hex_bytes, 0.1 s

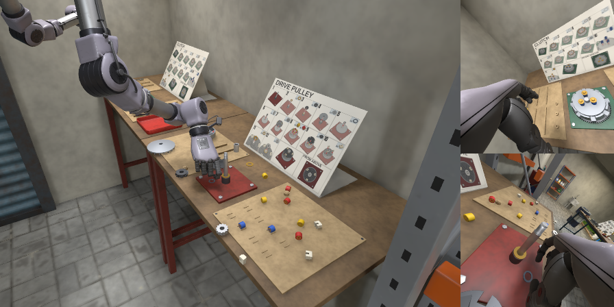R -63 563 826, 0 100 0, 36 0 -93, 19, tips 15 23 108, 23 70 110, 5 44 74, -11 40 66, -27 38 59. L -673 334 1645, 0 100 0, -46 0 -89, 96, tips 15 12 123, 26 -105 124, 5 -106 125, -16 -106 122, -40 -102 103. Base. Camera 594, 0 50 87, 100 0 0

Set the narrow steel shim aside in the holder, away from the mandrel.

7FE7FF859800800800CD5800800800800800800800800800800800800800800800800800800800800800000800800800800800800800800800800800800800800800800800800
